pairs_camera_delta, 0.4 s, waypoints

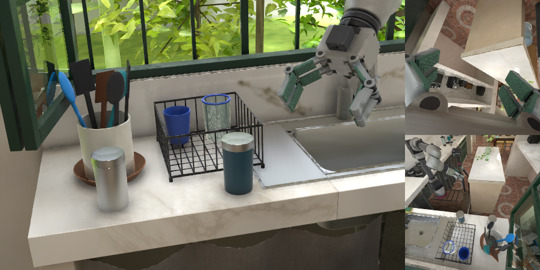R 181 -38 828, -46 85 -26, 76 22 -62, 112. Camera 609, -5 -92 -40

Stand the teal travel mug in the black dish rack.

position x=-31 y=-15 z=+91 rotation rx=+19.7 ry=-15.6 rz=-9.7
